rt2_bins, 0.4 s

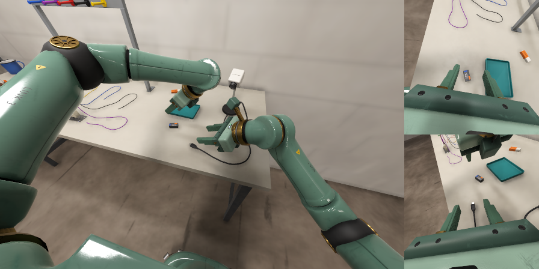R 495 94 921, 24 81 -53, 96 -27 2, 53. L 589 254 940, 12 68 -72, 99 -15 2, 54. Camera 192 21 1259, 65 18 -74, 27 -96 0

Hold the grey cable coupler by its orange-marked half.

0 132 147 102 125 131 123 139 133 125 112 128 130 185 130
